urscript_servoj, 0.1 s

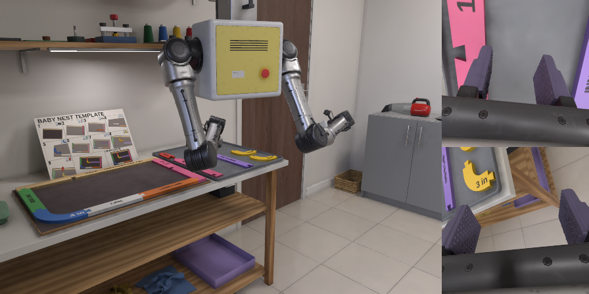R joints -31 -1 73 112 86 -97 127, 107 -496 129, 74 37 -56, 14 -90 -42, 94. L joints -22 -3 -41 121 -35 -83 40, 262 19 71, 46 7 -88, 14 -99 0, 50. Torso joints 446. Base. Camera -1145 628 513, 87 -42 -26, -44 -90 -1
servoj([-0.5350, -0.0152, 1.2783, 1.9474, 1.5066, -1.6951, 2.2184]) # right
rq_move(0) # right
servoj([-0.3920, -0.0516, -0.7159, 2.1086, -0.6195, -1.4566, 0.7066]) # left
rq_move(119) # left
set_torso([0.446])
set_base([0.000, 0.000, 0.0000])

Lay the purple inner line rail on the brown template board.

servoj([-0.5348, -0.0160, 1.2777, 1.9478, 1.5066, -1.6952, 2.2185]) # right
servoj([-0.3956, -0.0709, -0.7406, 2.0659, -0.6471, -1.4374, 0.7359]) # left
